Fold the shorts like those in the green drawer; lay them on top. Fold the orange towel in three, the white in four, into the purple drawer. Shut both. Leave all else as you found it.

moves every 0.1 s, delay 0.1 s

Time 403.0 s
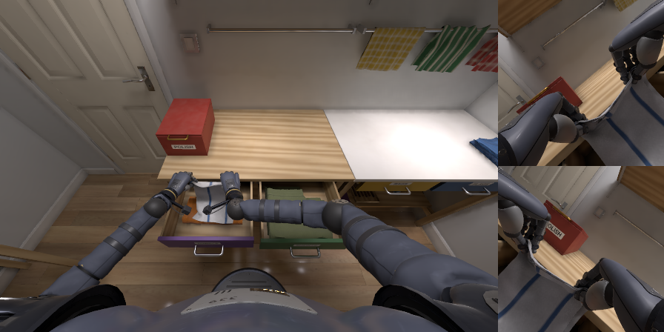C552 R473662353486585551478447582000t513542624i522551626m503552626r487547622l473549610e561612292 L436662354516585550475553419000t515460625i522448626m503449626r488453622l473451609e390616239 E500552

hold
hold
R500505500 L500505500
R500511501499500499500 L500510501
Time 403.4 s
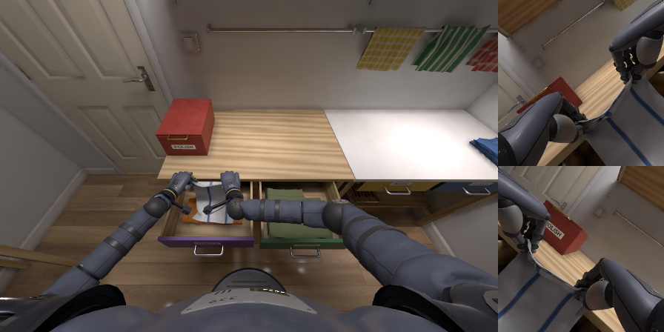C552 R473662353486585551478447582000t513542624i522551626m503552626r487547622l473549610e562612292 L436663354516585550475553419000t515460625i522448626m503449626r488453622l473451609e390616239 E500552

R500514501e495500500 L500513501499500501500
R500513501499500500500 L500514501
R500513498499500500500 L500514499499500500500
R500515495498501500500 L500515496498500500500
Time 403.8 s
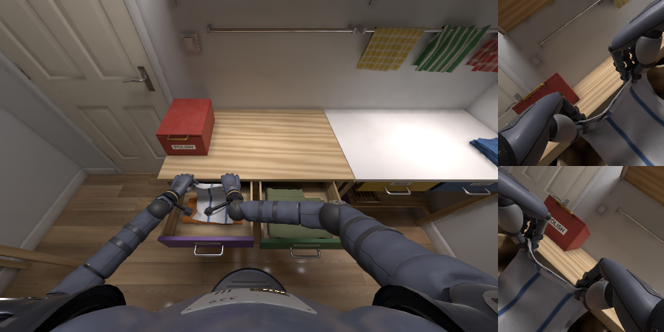C552 R473668354486586550478448583000t513542624i522551626m503552626r487547622l473549610e560612291 L436668354515585550475552418000t515460625i522448626m503449626r488453622l473451609e392617240 E500552

R500515494 L500515495498501500500
R500514494499501499500 L501515495
R500513492499501499500 L500513495499501501500
R500511492499501500500 L500511493498501501500
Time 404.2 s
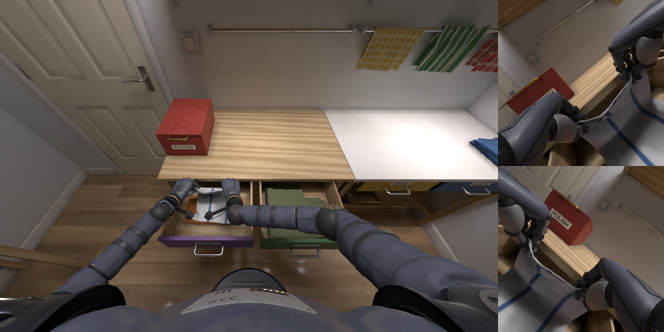C552 R473675351488587548478450584000t513542624i522551626m503552626r487547622l473549610e558615289 L436675352516586548474550417000t515460625i522448626m503449626r488453622l473451609e394619240 E500552

R500511491498501500500 L499510492
R500511491 L500511492499501500500
R500510492498501499500 L500511492498501501500
R500510491e497502498 L500510492
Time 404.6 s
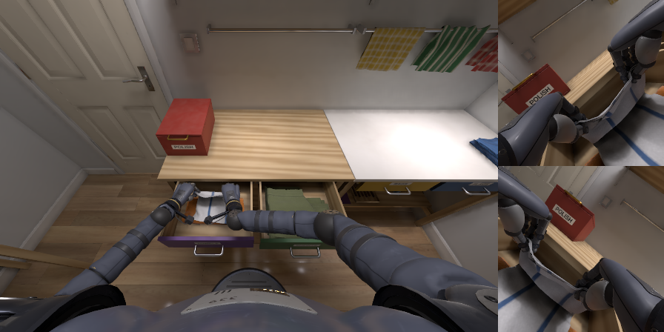C552 R473679347489588547479452585000t514542624i522551626m503552626r487547622l473549610e556617286 L436679349515588546472548417000t515460625i522448626m503449626r488453622l473451609e394619239 E500552

R500510491498501500500 L500510492498501501500
R500510490498501500500 L500510491498501500500
R500509489498501499500 L500509490498501500500
R500509489498500499500 L500509490498500501500
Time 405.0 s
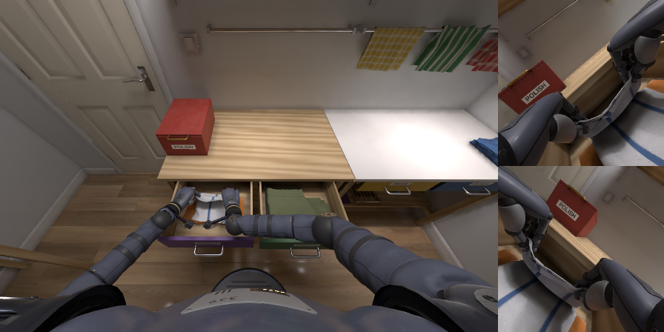C552 R473684343490589544480455587000t514542624i522551626m503552626r487547622l473549610e555618285 L436684345515589543471545416000t515460625i522448626m503449626r488453622l473451609e394619238 E500552

R500510489497500499500 L500509490498500501500
R500510489497501499500 L500509490497501501500
R500508489497501499500 L500508490497501501500
R500506489497501500500 L500507490497501501500
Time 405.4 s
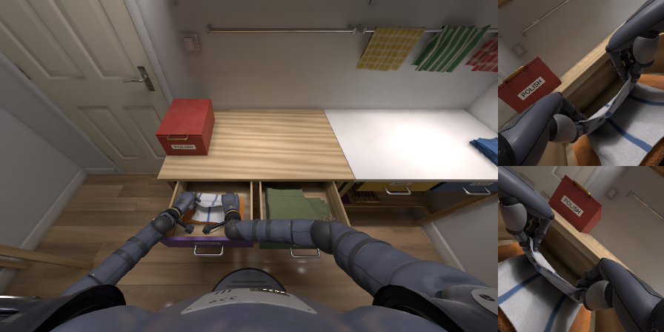C552 R473688338491591541480458589000t514542624i522551626m503552626r487547622l473549610e554620282 L436688341514591540469542415000t515460625i522448626m503449626r488453622l473451609e394619236 E500552

R500506489496501500500 L501507489496501501500
R500506489496501499500 L500506490496501502500
R500506489496501499500 L500506490496501502500
R500506489496500499500 L500506491496501501500
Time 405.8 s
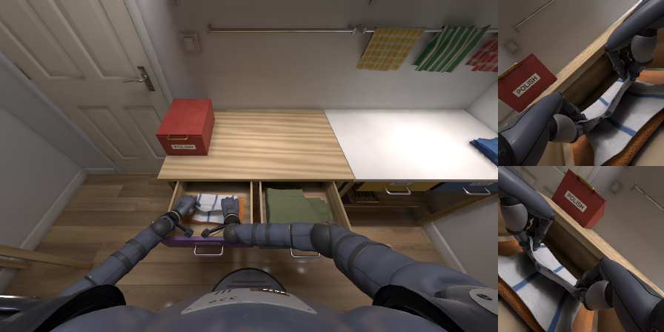C552 R473690334493593536481463591000t514542624i522551626m503552626r487547622l473549610e554621280 L436691336513593535467537413000t515460625i522448626m503449626r488453622l473451609e392617235 E500552

R500504493e499499501 L500503494
hold
hold
hold
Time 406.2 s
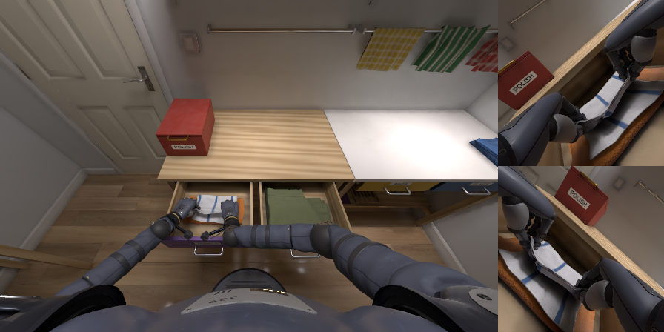C552 R473692331493594533481466592000t514542624i522551626m503552626r487547622l473549610e553621280 L436692334513594532467534412000t515460625i522448626m503449626r488453622l473451609e391616235 E500552

hold
L500500500
R500500499499501500500 L500501499
R500501496 L501501497499500501500
R500501494498501499500 L501501495498500501500
R500501493498501499500 L500501494498501501500
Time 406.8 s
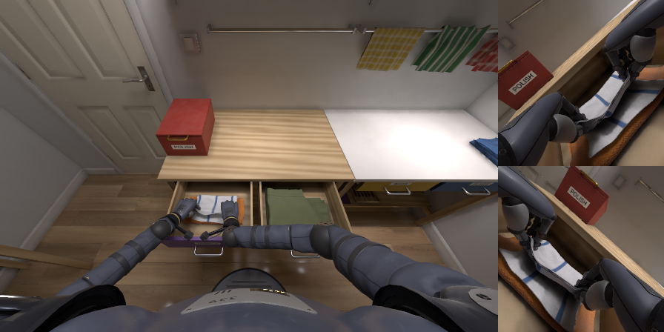C552 R473692330494594532482467593000t514542624i522551626m503552626r487547622l473549610e553621279 L436692333512594531466533412000t515460625i522448626m503449626r488453622l473451609e391617235 E500552

R500501493497501500500 L500502494497501501500
R500502493 L500502495497501501500
R501502494498501499500 L501501496498501501500
R501502494498501499500 L501501495498501501500
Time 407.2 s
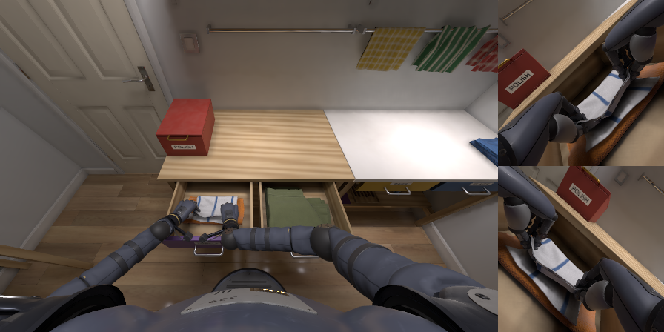C552 R473693327495595529483470594000t514542624i522552626m503552626r487547622l473549610e553622278 L436693331511596527465529411000t515460625i522448626m503449626r488453622l473451609e389615235 E500552

R500501495498500500500 L500501495
hold
hold
hold
